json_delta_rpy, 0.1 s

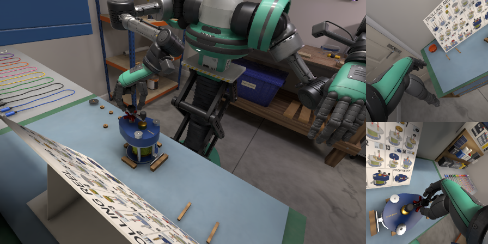R 518 -19 194, 2 -2 -100, 71 -70 3, 29, tips 15 25 125, 23 69 126, 7 69 125, -10 40 66, -22 39 59. L 389 447 307, 0 0 -100, -100 0 0, 96, tips 15 12 123, 21 -106 124, 4 -106 125, -13 -107 122, -28 -104 102. Base. Camera 857 358 525, -70 -38 -60, -56 82 12

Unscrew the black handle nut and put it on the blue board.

{"right": {"position": {"x": 0.0, "y": -0.2, "z": -1.3}, "grip": 0.24, "thumb": {"thumb_x": -0.1, "thumb_y": 4.9, "thumb_z": 0.0}, "index": {"index_x": 0.0, "index_y": -3.9, "index_z": 0.0}, "middle": {"middle_x": 0.0, "middle_y": -3.1, "middle_z": 0.0}}}
